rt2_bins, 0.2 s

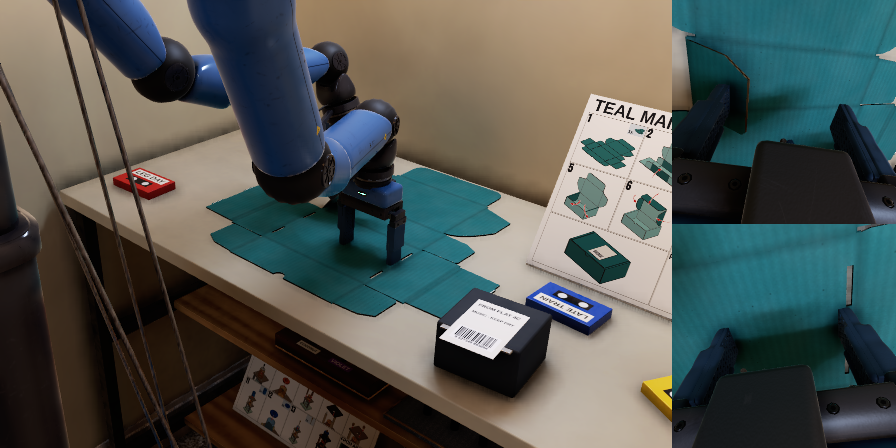R 522 -52 15, 0 0 -100, 0 -100 0, 94. L 623 48 73, 9 -33 -94, -4 -94 33, 94. Base. Camera -430 -801 680, 67 58 -46, 66 -75 2

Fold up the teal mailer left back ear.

0 128 128 128 128 128 128 0 128 118 116 127 130 128 0 128 128 128
